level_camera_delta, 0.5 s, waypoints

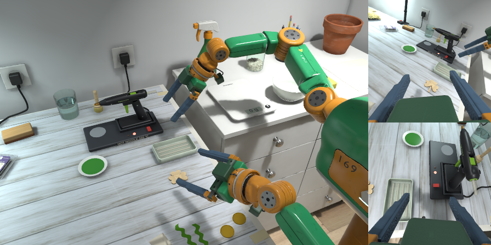R -42 567 786, -58 81 -6, -29 -14 95, 80. L 19 546 517, -65 37 67, 57 -34 75, 80. Camera 682, 0 62 78, 100 0 0

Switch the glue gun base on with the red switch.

done
